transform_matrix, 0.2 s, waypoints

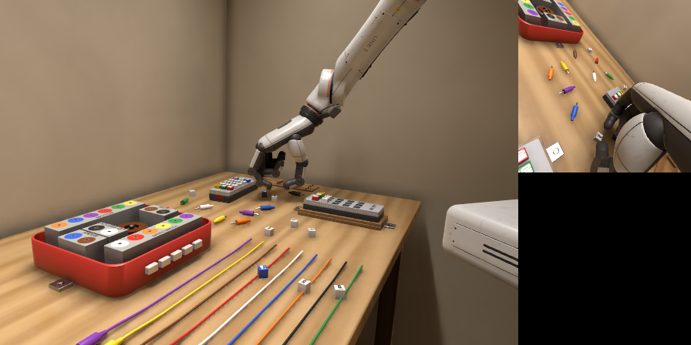R 629 277 32, -2 -1 -100, 33 94 -2, 12, tips 24 43 155, 25 91 157, 9 62 105, -14 58 93, -30 56 84. Base. Camera -249 635 281, 92 -32 -21, -32 -95 3
matrix: -0.943 0.331 -0.023 0.629 0.331 0.943 -0.009 0.277 0.019 -0.016 -1.000 0.032; gripper: 0.012; thumb: 0.024 0.043 0.155; index: 0.025 0.091 0.157; middle: 0.009 0.062 0.105; ring: -0.014 0.058 0.093; little: -0.030 0.056 0.084
base: 0.000 0.000 0.000

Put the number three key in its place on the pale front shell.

matrix: -0.929 0.370 -0.003 0.635 0.370 0.929 -0.003 0.280 0.002 -0.004 -1.000 0.018; index: 0.025 0.090 0.157; middle: 0.009 0.063 0.105; ring: -0.014 0.057 0.094
